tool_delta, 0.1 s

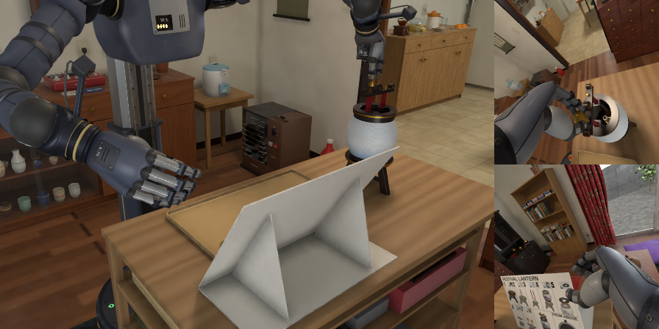R -95 293 620, 73 48 48, 56 -1 -83, 34, tips 15 23 125, 21 71 125, 4 71 125, -12 72 122, -28 74 109. L 344 275 1199, 3 100 -1, -45 0 -89, 16, tips 16 -29 124, 25 -59 126, 6 -61 125, -10 -43 56, -22 -42 51. Base. Camera 618, 0 41 91, 100 -1 0

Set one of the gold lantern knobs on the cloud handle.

R500500500500500500501t500500500i500500500m500499500r500500500l500500500 L499500502499498500485t502485496i497510497m500506497r500500500l500500500
